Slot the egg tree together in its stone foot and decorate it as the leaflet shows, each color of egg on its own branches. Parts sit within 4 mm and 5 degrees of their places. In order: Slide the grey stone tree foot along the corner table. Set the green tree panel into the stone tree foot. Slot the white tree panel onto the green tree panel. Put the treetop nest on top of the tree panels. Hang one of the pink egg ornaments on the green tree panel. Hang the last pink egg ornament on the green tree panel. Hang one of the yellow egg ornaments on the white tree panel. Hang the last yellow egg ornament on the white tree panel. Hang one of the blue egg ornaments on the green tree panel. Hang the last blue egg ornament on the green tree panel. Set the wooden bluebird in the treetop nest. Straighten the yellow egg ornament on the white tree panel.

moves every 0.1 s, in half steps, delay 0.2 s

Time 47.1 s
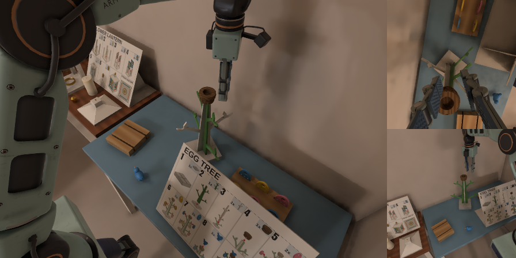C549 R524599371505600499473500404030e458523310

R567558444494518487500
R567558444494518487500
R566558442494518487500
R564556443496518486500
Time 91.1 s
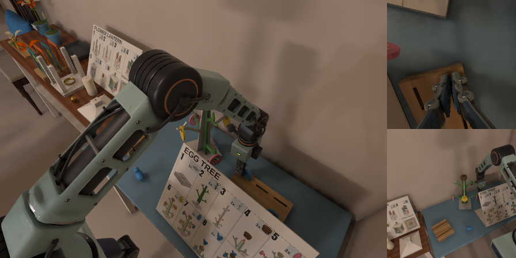C549 R545680354503600496567500574005e489552319

R500480500
R499454498
R496428495500496500500e474456483
R490414489500490500500e470446474
R478410473501478502500e465434459
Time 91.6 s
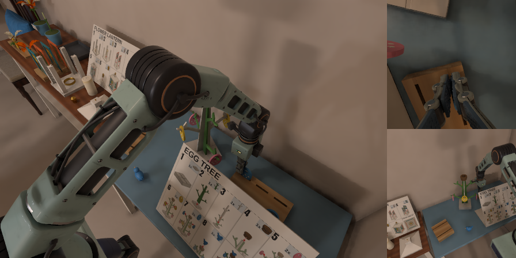C549 R545673353504600497566500575005e486546317

R465418455501468502500e464428446
R455432446499458503500
R449444449497450504500
R449454462497446504500
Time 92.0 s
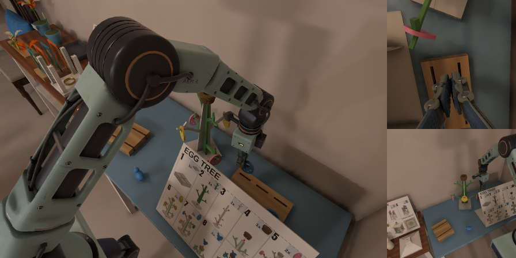C549 R540655346504600499551499586005e477531306

R451456477499442503500
R455454493500442504500
R455450508498444505500
R454444529497448504500
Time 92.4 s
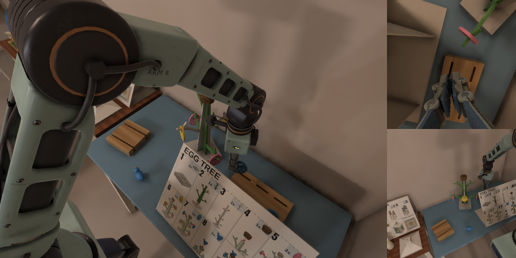C549 R529644339504600500512500599005e470521295

R453438545499452503500
R458442551499464503500
R469452550499478503500
R476466542501486502500
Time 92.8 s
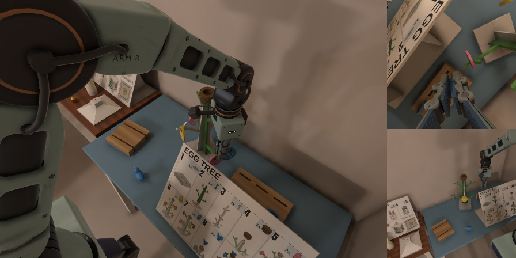C549 R520633345502600500478500597005e465518292

R484478532500492500500
R492488517500496500500
hold
hold
